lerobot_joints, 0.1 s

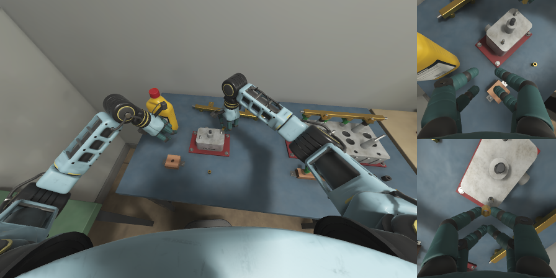R joints 58 19 -57 74 55 -99 18, 544 -117 128, 0 0 -100, 91 41 -1, 10, tips 19 -13 130, 19 12 130, -19 7 130, -19 -4 131. L joints 30 42 -32 114 -121 83 -100, 490 145 176, 28 -38 -88, -81 -59 0, 26, tips 19 21 131, 19 -21 131, -19 -21 131, -19 21 131. Torso joints 919. Base. Head -3 56. Camera 126 -3 648, 56 -3 -83, -5 -100 0
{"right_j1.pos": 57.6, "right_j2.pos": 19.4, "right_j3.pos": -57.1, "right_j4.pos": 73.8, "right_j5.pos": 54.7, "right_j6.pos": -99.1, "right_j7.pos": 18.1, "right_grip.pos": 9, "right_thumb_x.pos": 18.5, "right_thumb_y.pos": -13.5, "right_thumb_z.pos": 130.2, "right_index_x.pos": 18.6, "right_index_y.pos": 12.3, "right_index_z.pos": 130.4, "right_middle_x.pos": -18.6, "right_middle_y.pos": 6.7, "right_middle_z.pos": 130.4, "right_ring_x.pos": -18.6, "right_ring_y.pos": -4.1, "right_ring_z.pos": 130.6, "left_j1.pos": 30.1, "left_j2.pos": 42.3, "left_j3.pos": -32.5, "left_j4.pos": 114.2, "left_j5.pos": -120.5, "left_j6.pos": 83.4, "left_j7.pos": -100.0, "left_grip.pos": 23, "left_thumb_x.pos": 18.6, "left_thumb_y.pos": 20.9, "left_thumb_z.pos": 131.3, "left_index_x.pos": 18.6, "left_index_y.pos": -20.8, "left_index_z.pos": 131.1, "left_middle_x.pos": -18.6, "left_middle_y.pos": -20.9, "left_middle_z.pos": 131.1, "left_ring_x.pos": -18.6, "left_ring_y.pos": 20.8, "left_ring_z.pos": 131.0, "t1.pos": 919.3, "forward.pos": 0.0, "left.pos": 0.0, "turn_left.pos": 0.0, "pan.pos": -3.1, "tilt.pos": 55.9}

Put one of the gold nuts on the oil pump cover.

{"right_j1.pos": 58.0, "right_j2.pos": 16.8, "right_j3.pos": -58.7, "right_j4.pos": 69.2, "right_j5.pos": 53.7, "right_j6.pos": -96.0, "right_j7.pos": 12.9, "right_grip.pos": 0, "right_thumb_x.pos": 18.6, "right_thumb_y.pos": -4.7, "right_thumb_z.pos": 126.7, "right_index_x.pos": 18.6, "right_index_y.pos": -3.7, "right_index_z.pos": 123.4, "right_middle_x.pos": -18.6, "right_middle_y.pos": -7.6, "right_middle_z.pos": 122.8, "right_ring_x.pos": -18.6, "right_ring_y.pos": 10.9, "right_ring_z.pos": 121.9, "left_j1.pos": 30.1, "left_j2.pos": 42.3, "left_j3.pos": -32.5, "left_j4.pos": 114.3, "left_j5.pos": -120.5, "left_j6.pos": 83.4, "left_j7.pos": -100.0, "left_grip.pos": 23, "left_thumb_x.pos": 18.6, "left_thumb_y.pos": 21.3, "left_thumb_z.pos": 130.5, "left_index_x.pos": 18.6, "left_index_y.pos": -21.3, "left_index_z.pos": 130.7, "left_middle_x.pos": -18.6, "left_middle_y.pos": -20.8, "left_middle_z.pos": 131.4, "left_ring_x.pos": -18.6, "left_ring_y.pos": 20.7, "left_ring_z.pos": 131.3, "t1.pos": 919.3, "forward.pos": 0.0, "left.pos": 0.0, "turn_left.pos": 0.0, "pan.pos": -3.0, "tilt.pos": 55.9}
